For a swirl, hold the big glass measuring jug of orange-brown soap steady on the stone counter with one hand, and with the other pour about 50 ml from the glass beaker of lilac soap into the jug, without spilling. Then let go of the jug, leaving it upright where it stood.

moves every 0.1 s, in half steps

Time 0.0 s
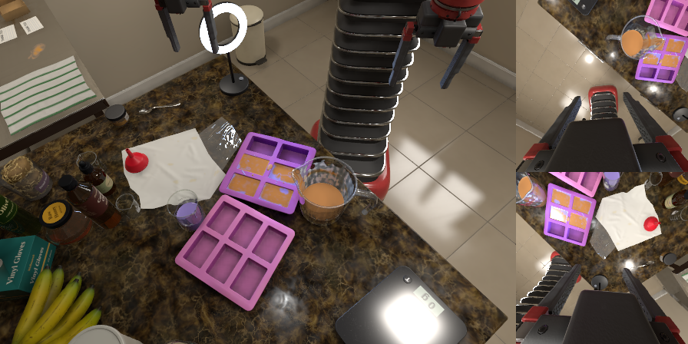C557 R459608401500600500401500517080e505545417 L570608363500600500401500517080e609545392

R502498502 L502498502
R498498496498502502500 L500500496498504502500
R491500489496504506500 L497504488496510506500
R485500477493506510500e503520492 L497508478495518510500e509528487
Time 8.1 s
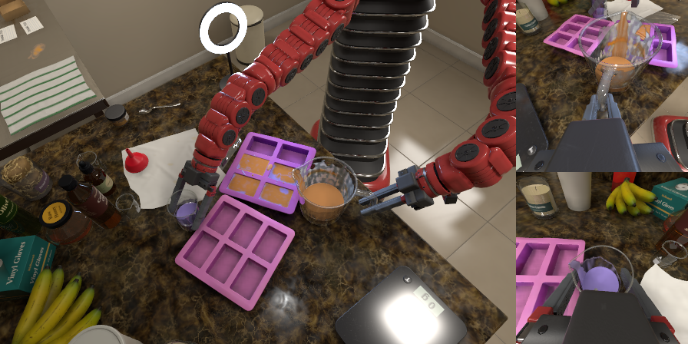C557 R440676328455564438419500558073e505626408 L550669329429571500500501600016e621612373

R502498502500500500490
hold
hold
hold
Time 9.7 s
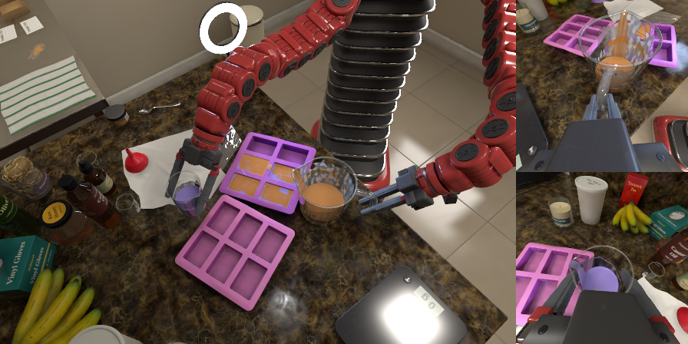C557 R448655329458564436413490548073e505622412 L550669329429571500500501600016e621612374

R580432503514464525500
R586442505514464527500
R594446504514464527500
R600454504514466527500
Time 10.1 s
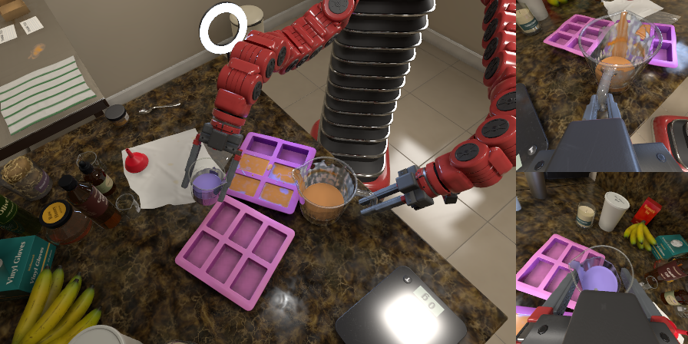C557 R462645330461563433408473528073e507623417 L550669329429571500500501600016e621612374

R606460503512466529500
R610464503512466531500
R614470503510466531500
R615478505508468532500
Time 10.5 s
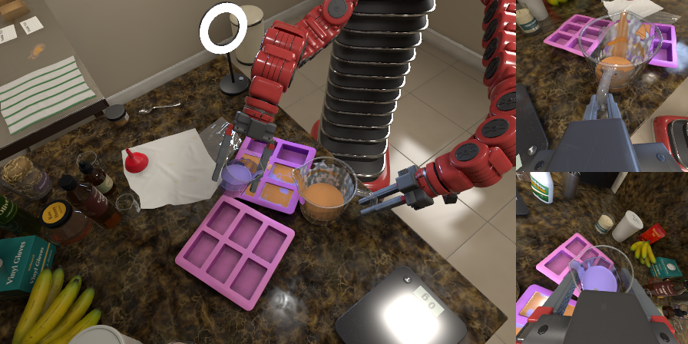C557 R481640330462560430411455509073e511625420 L550669329429571500500501600016e621612374

R614484503506468534500e533514514
R612490503504468534500
R602496504504470532500
R592496504502472528500
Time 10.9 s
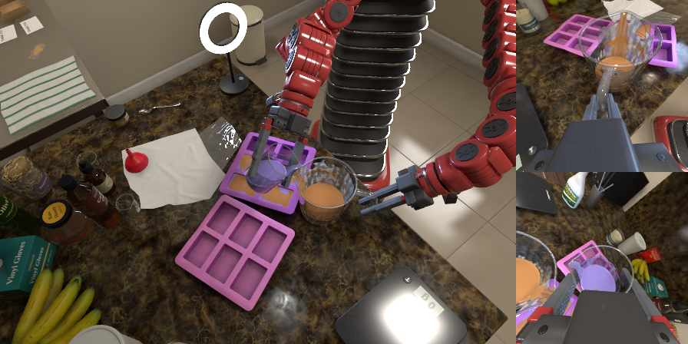C557 R498638331464555425421439494073e516628423 L550669329429571499500501600016e621612374

R574502503501476524500
R558502502501482520500
R534500502
R518498503500494506500
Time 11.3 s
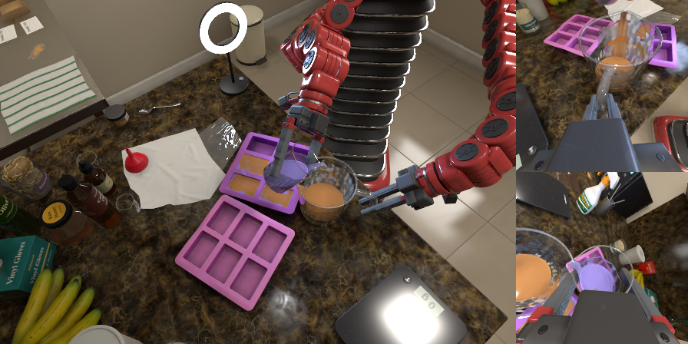C557 R507638331465551421429431486073e520630425 L550669329429571499500501600016e621612374

hold
hold
hold
hold
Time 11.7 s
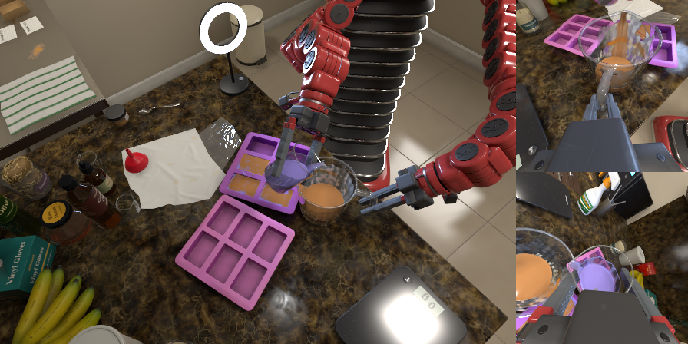C557 R508639331466551421430431485073e520630425 L550669329429571499500501600016e621612374

hold
hold
hold
hold
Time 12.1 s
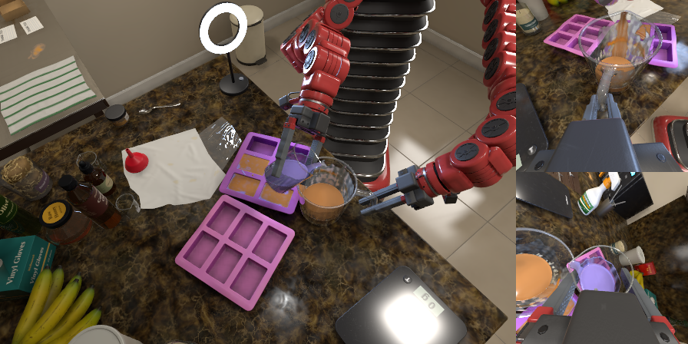C557 R508639331466551421430431485073e520630425 L550669329429571499500501600016e621612374

hold
hold
hold
R502496502499500510500
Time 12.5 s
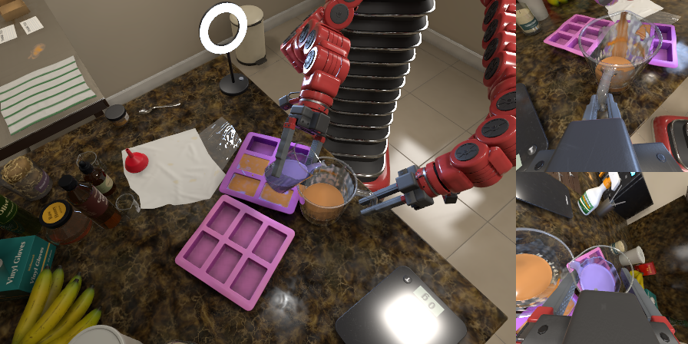C557 R508639331466551421430430485073e520630425 L550669329429571499500501600016e621612374

R500494502499500520500
R502492502498502528500
R502490502498502528500
R502488500498502530500
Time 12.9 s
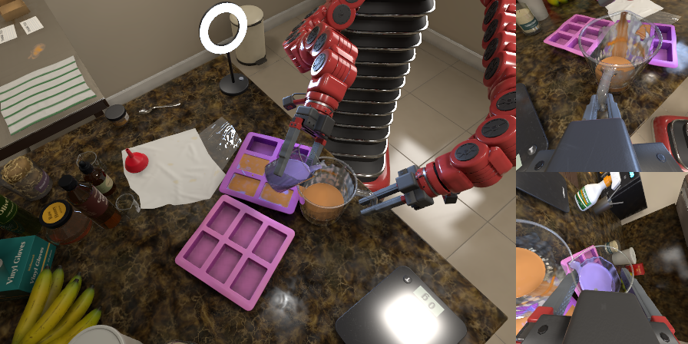C557 R508638331458545421441421487073e522631426 L550669329429571499500501600016e621612374

R502488500498500528500e524518497
R502490502500500526500e524520497
R502494504499500520500
R502494504499500518500
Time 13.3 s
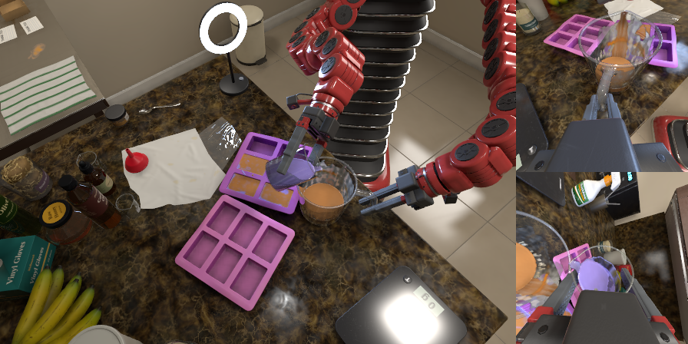C557 R508637331452538421453413487073e525634427 L550669329429571499500501600016e621612374

R502496504499500516500
R502494502499500514500e516518497
R502494502499500512500
R502494502499500512500
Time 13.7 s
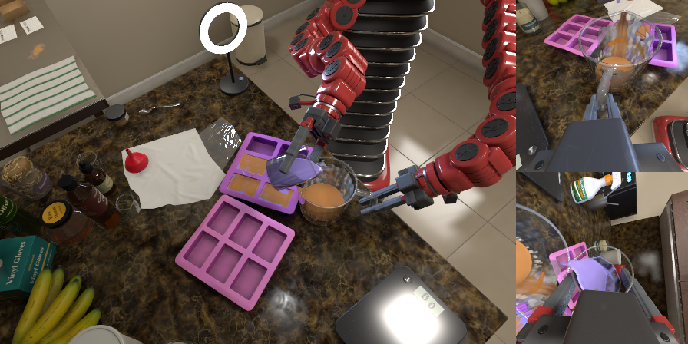C557 R508637331450533420460409487073e527636427 L550669329429571499500501600016e621612374

R502494502499500512500
R502496502499500510500
R504496502499500510500
R502496504499500510500
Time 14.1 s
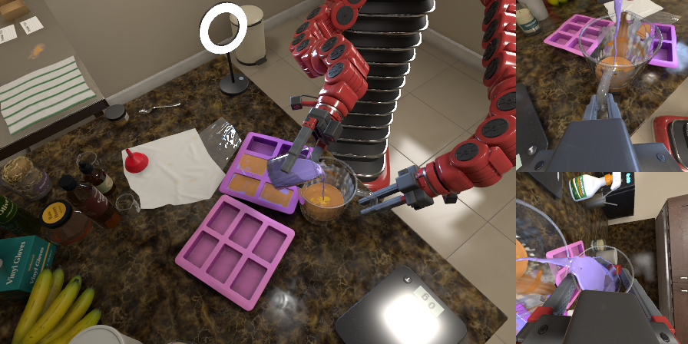C557 R509637331448529420466407488073e528637428 L550669329429571499500501600016e621612374

R502496504499500510500
hold
R504498502500500506500e514514493
R502498502500500506500e515518491
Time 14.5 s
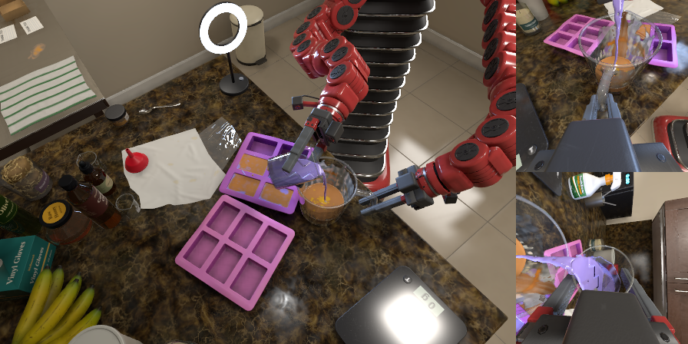C557 R509636331446527420470405488073e529638428 L550669329429571499500501600016e621612374

R502496502500500506500e516520495
R500496502498500506500e510514497
Re506506496
R502498502498502504500
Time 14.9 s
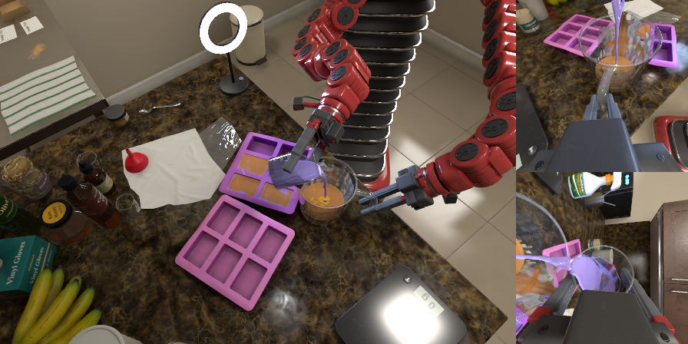C557 R509636331446525420473404489073e530641428 L550669329429571499500501600016e621612374

R502496504500502504500
R502496504500500504500
hold
R500496502500500502500
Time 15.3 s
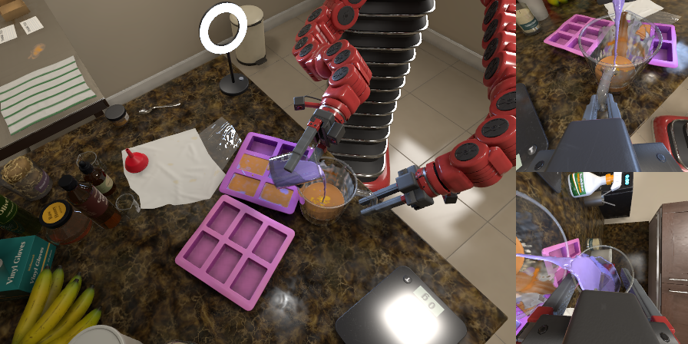C557 R509636331445524420474404489072e531641428 L550669329429571499500501600016e621612374

hold
R502496502
hold
hold
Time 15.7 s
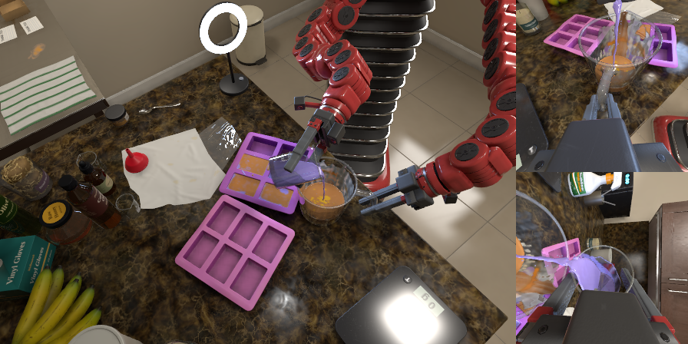C557 R509636331445524420475404489072e531641428 L550669329429571499500501600016e621612374

hold
R500498502500500492500
R496498502501500482500
R494500502502500470500
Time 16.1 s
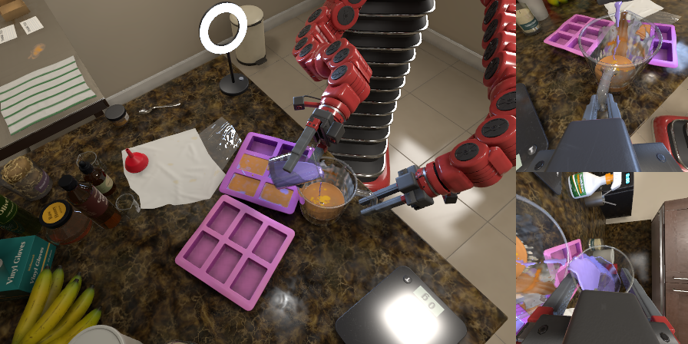C557 R509637331446528421469406488072e531640427 L550669329429571499500501600016e621612374

R494500502502500464500
R496502502502500460500
R496500502502500460500
R500504502504498460500
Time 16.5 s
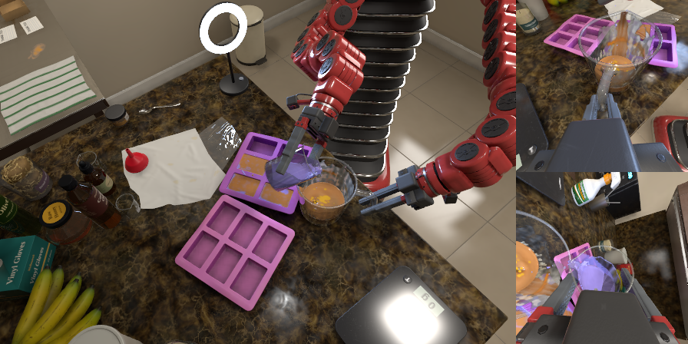C557 R508638331454541421448416487072e528638425 L550669329429571499500501600016e621612374

R502502500504498460500e479480485
R502500502502500460500
R502496502502500460500
R506488502504500460500
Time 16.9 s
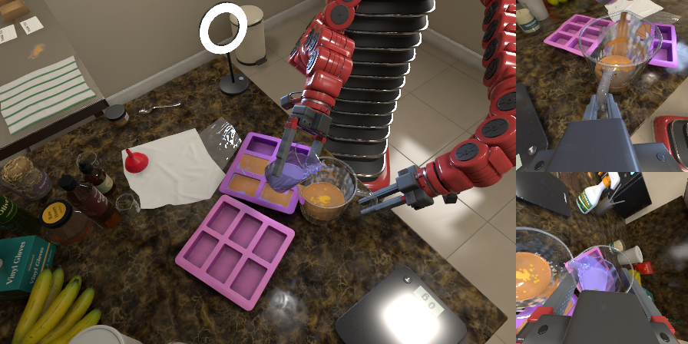C557 R508638331466552422429431486072e525635423 L550669329429571499500501600016e621612374

R508478502504498460500
R506478502502498472500
hold
R502494504500500496500
